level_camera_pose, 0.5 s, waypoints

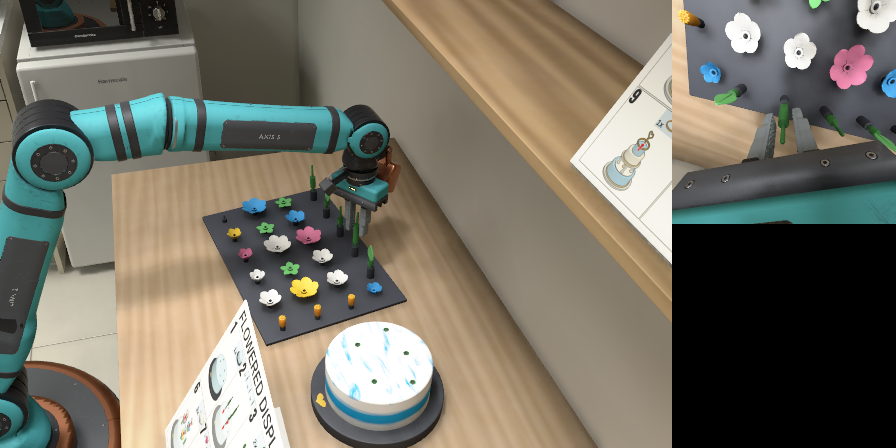R 56 898 1157, -2 100 -3, -80 0 60, 23. Camera 982, 1 61 79, 100 -1 0
R514724539498600497420500560023

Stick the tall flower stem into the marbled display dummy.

R514727539498600497420500560023
